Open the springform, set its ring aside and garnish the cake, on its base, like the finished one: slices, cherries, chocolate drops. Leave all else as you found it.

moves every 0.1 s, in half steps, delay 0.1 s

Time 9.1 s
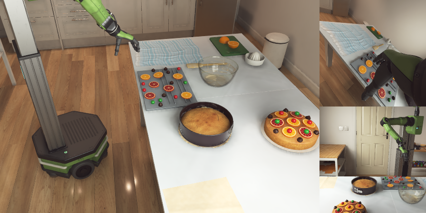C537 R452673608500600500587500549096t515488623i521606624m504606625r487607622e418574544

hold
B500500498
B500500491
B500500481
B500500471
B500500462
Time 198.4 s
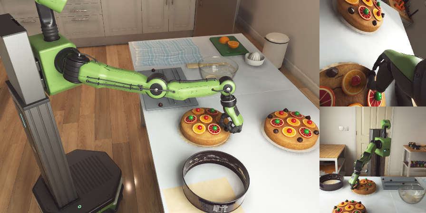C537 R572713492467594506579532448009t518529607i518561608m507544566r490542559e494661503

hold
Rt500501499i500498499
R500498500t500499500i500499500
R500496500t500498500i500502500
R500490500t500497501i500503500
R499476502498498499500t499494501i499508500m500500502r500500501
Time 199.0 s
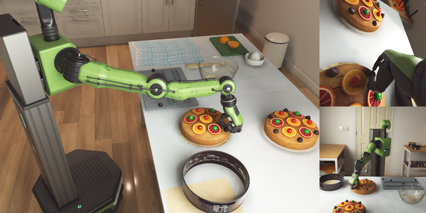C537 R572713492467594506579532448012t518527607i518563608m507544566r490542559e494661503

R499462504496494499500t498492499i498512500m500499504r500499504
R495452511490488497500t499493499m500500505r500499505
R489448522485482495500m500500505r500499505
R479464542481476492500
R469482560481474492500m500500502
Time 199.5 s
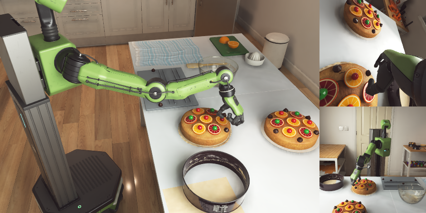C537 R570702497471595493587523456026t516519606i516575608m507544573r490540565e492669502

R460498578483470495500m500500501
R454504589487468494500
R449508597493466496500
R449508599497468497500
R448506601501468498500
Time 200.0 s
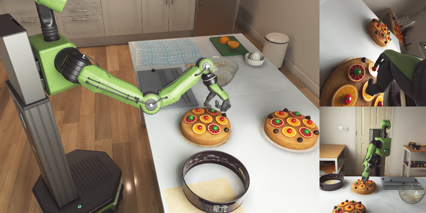C537 R559703518481595476597515480026t517518606i516575608m507544574r490540566e486687506

R448506601504470499500
R448506601506470500500
R448506601508472500500
R448506601510472501500
R448508601510472501500
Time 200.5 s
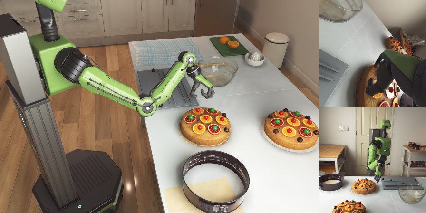C537 R545705544488597477599514507026t517518606i516575608m507544574r490540566e479697517

R449508599512472502500
R449506599513474500500
R449506599515474500500
R448508601515474500500
R449508599515472500500
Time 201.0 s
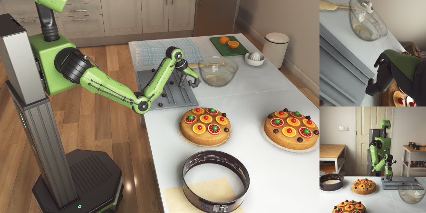C537 R532707569493599486594512532026t517518606i516575608m507544574r490540566e471703532

R449510599515472500500
R449514599514472502500
R449520597512470502500
R451526594508468502500
R455530585506470502500
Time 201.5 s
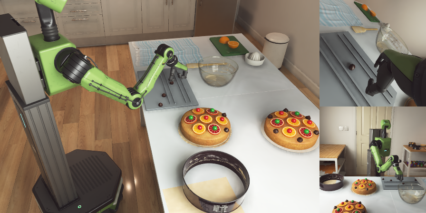C537 R519711595495600494582508557026t517518606i516575608m507544574r490540566e460707546

R465526567504476501500
R475520547502482501500
R486512525
hold
R498502501
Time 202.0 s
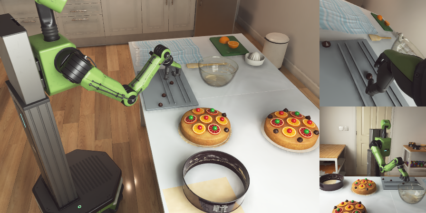C537 R514716605494600495573507567026t517518606i516575608m507544574r490540566e455707552

R500500500501500498500
hold
R500500500500500500500
R500504500t500504500i500495500
R503516497500502500500t501512500i502488500
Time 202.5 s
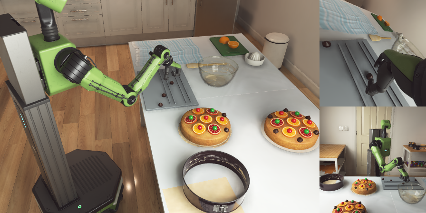C537 R514716605495600495573507568025t517519606i516574608m507544574r490540566e455708552

R506530495500504500500i502488500
R506534495i501495500
R505528497t500504500i500497500
R502518499t499494500i500498499
R500510500t500496500i500499500
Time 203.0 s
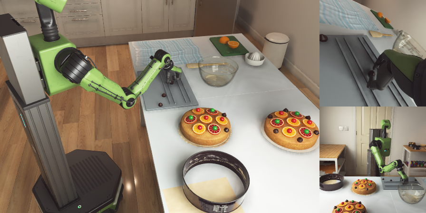C537 R515722604495600495575507566009t517530607i518563608m507544574r490540566e453710549

R500506500t500498499i500498499
Rt500503499i500497499m500500497r500500498
Rt500503499r500500497
Rm500500497
Rm500500497r500500497
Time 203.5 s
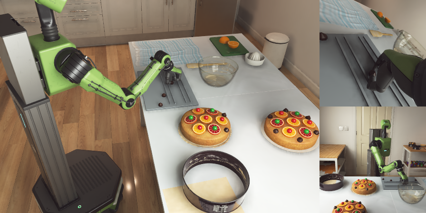C537 R515723604495600495575507566009t517529606i518561607m507544571r490540563e453710549

Rr500501498
hold
Ri500497499m500500499r500501499
R500498500
R500482500m500500499
R500462500r500500499
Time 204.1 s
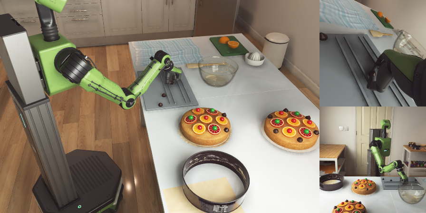C537 R515722604495600495575507566009t517529606i518561608m507544568r490542560e453710549

R504432495500502500500
R507414485498504499500m500500499
R520412462494508498500
R534430437490512497500
R544458417487516496500
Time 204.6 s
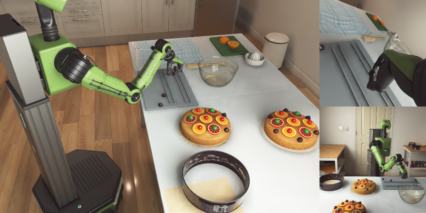C537 R519703597496600492578508562009t517529606i518561608m507544567r490542560e463702550

R549484406485518495500
R551496403485520495500
R553500401485520495500
R553500401485520493500
R551500401485520493500
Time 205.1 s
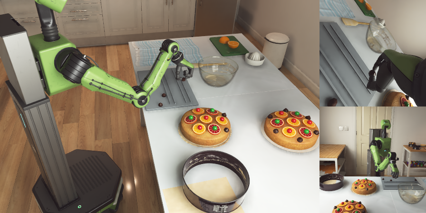C537 R532701572498598479588512546009t517529606i518561608m507544567r490542560e473700535

R551500401485520493500
R552502399485520493500
R551502401485520493500
R551502401485518493500
R550506404487518494500
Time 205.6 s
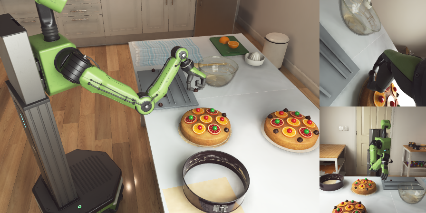C537 R546701546498595467595511528009t517529606i518561608m507544567r490542560e479697519

R546518411489516495500
R531540438491512495500
R516558467
R503556489498502499500
R501542496
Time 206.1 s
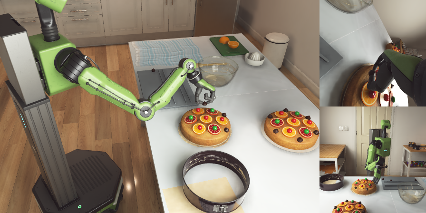C537 R553711532498592462598510519009t517529606i518561608m507544567r490542560e478699509

R500522500
hold
hold
Ri500498499
R500498500t501500500i500499500
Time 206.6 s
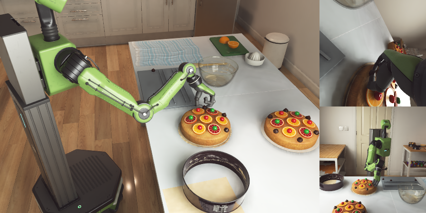C537 R553714532498592462598510519009t517529606i518562608m507544567r490542560e477700509

R500496500t500498500i500502500
R500490500t500497500i500503500
R498476501t499495500i499505500
R495460503t499490502i499512500m500500503r500499503
R478448516503500497500t499493501i499511500m500500505r500499504
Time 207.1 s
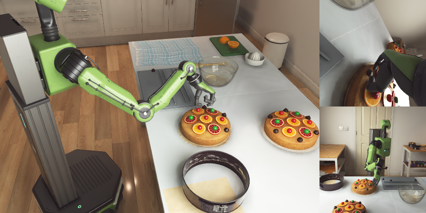C537 R552709532498592462598510519018t517523607i517568608m507544567r490541560e478698509

R456448535509500492500t499496500m500500506r500499505
R434470553516500490500
R420498563522500490500m499500503r500500502
R413516567525500493500
R411520567529500494500r500500501
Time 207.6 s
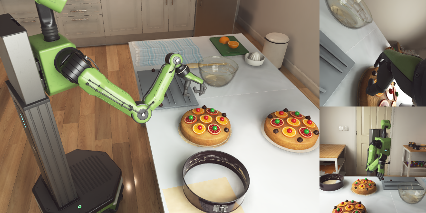C537 R536704546506597476598499520026t516519607i517576608m506544574r490540565e472705512

R413520567530500497500
R414520570529496501500
R414524570524488503500
R416530569518478503500
R424530563511472503500
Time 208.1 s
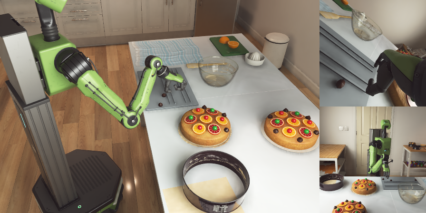C537 R514710564507600499596494527026t516519607i517576608m506544574r490540566e457718518

R435528555506470502500
R452524542502474501500
R468518528500480500500
R483510514500490500500
R494506506500496500500
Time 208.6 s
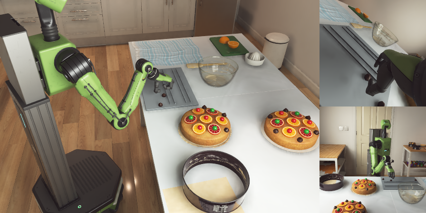C537 R503715573506600503589493545026t516519607i517576608m506544574r490540566e445723524

hold
hold
hold
R502516499t501508500i500491500
R505530497500502500500t501512500i501488500
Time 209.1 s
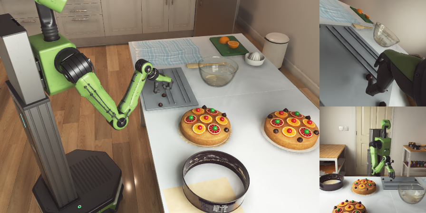C537 R503717573506600503589493545024t516520607i517574608m506544574r490540566e444723524

R504534495t501510500i501488500
R503526497i501494500
R501518498i500499500
R500510500t500495499i501497498m500500499r500500499
R500506500t500497499i501496498m500500497r500500497
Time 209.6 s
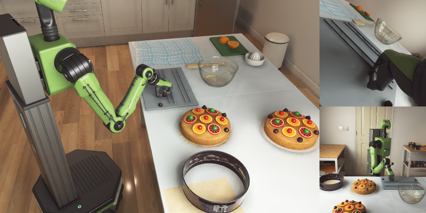C537 R503723573506600503589493545009t517529607i518563608m506544574r490540566e441725520

Rt500499499i501494499
Ri500498500m500500497r500500497
Ri500497500m500500497r500500497
Rm501500497r500500497
Rm500500497r500501498
